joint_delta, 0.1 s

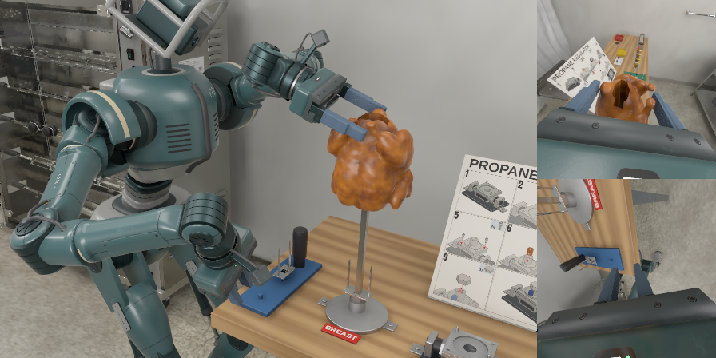R joints 60 54 -43 84 -80 102 22, 481 -287 955, -10 49 -87, 8 -86 -50, 26. L joints 111 -11 -84 63 -140 91 70, 605 -99 1229, 92 16 -37, 12 -98 -14, 90. Torso joints 356. Base. Camera 955 -879 1468, -53 76 -38, 81 58 1

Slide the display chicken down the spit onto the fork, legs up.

R500500500501500500500500 L483506488521490502521490 B500500500
